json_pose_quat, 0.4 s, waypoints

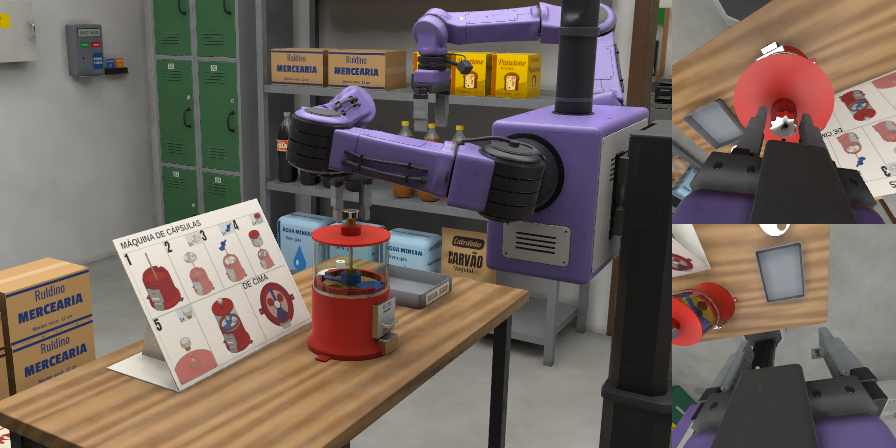R 463 -312 1183, 0 0 -100, 0 -100 0, 94. L 475 16 1036, 0 0 -100, 60 80 0, 47. Base. Camera -351 1366 1420, 52 -82 -25, -84 -54 0
{"right": {"position": [0.463, -0.312, 1.183], "rotation": [0.000, -1.000, 0.000, 0.000], "gripper": 0.094}, "left": {"position": [0.475, 0.016, 1.036], "rotation": [0.002, -0.314, -0.949, 0.001], "gripper": 0.047}, "base": [0.000, 0.000, 0.000]}

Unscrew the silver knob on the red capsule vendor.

{"right": {"position": [0.463, -0.311, 1.183]}, "left": {"rotation": [0.002, -0.266, -0.964, 0.001], "gripper": 0.000}}
